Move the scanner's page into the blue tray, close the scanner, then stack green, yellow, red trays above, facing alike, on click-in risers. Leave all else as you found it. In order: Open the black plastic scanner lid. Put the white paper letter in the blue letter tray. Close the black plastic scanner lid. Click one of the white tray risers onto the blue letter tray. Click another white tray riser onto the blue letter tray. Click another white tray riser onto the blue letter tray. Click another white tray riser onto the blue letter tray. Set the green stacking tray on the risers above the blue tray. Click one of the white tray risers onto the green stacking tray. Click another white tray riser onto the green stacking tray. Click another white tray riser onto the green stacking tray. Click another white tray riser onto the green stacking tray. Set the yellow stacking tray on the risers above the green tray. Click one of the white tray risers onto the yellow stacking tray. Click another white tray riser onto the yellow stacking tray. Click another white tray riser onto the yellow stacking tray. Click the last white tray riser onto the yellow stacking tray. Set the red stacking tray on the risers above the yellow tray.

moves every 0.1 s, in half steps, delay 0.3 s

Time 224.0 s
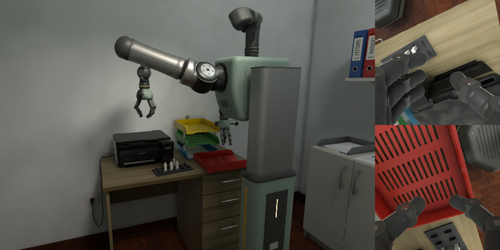C511 R557604627499600500508500400028t500476645i523602629m500522647r477602629e607488646 L439552583499600500401499513029t500524645i523478646m500478647r477477646e431472509

B525540544
B519530534
B512518521
hold
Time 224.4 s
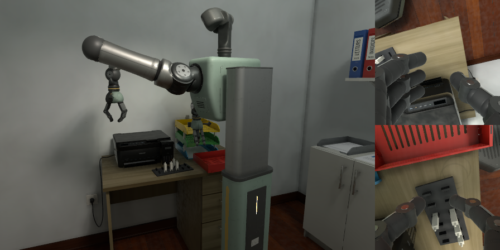C511 R514604625500600500523500403028t500476645i523602629m500522647r477602629e562488653 L403555564501600499400501497029t500524645i523478646m500478647r477477646e410472490

hold
hold
hold
hold
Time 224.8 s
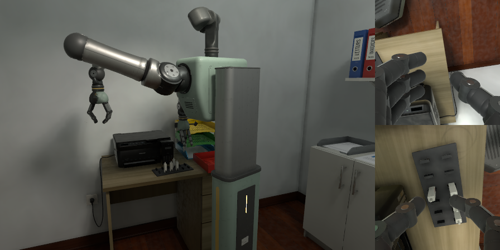C511 R492604621500600500531500405028t500476645i523602629m500522647r477602629e543488653 L387554550500600500401500489029t500524645i523478646m500478647r477477646e402472480

hold
hold
hold
hold
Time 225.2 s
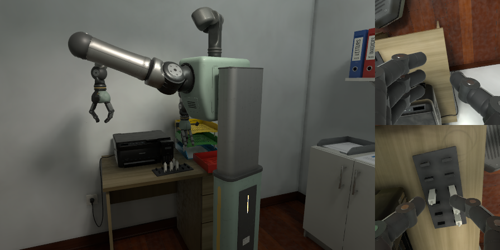C511 R494604622500600500531500405028t500476645i523602629m500522647r477602629e543488653 L389554551500600500401500489029t500524645i523478646m500478647r477477646e402472480

hold
R486512485500496500500
R468526468500492500500
R454536455500490500500
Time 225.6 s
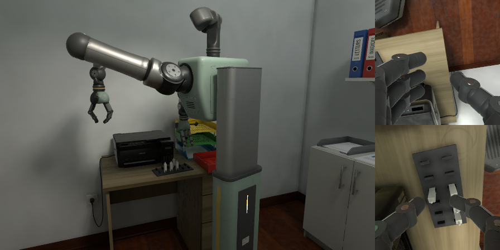C511 R493604621500600500531500405028t500476645i523602629m500522647r477602629e543488653 L388554551500600500401500489029t500524645i523478646m500478647r477477646e402472480

R444542449500488500500
R443544446499488502500
R447542448501488503500e434534459
R456536456501488503500
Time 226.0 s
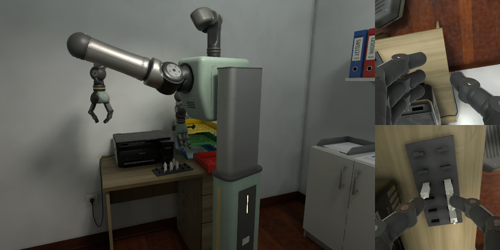C511 R487609616500600500536500407028t500476645i523602629m500522647r477602629e535492650 L388554551500600500401500489029t500524645i523478646m500478647r477477646e402472480

R467528465500490500500
R483514481
hold
hold
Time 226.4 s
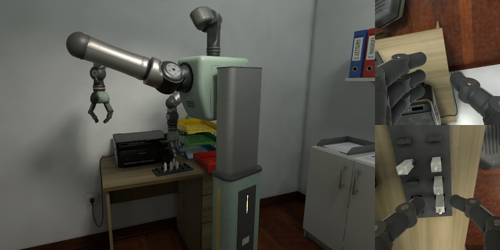C511 R475618605500600500544500410028t500476645i523602629m500522647r477602629e520500641 L388554551500600500401500489029t500524645i523478646m500478647r477477646e402472480

R504498500
R504502500
R507516508500502500500
R510532515
